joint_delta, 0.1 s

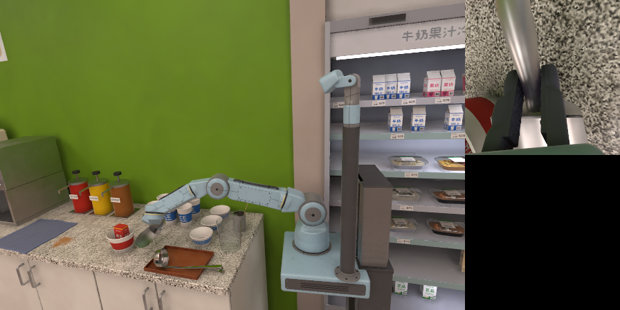R joints -5 69 6 48 -70 69 -65, 810 -24 75, 29 -55 -78, -91 8 -40, 16. Torso joints 592. Base. Camera 100 1150 777, 23 -94 -25, -97 -22 -8

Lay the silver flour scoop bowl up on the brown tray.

R503478504536496474504484 B500500500
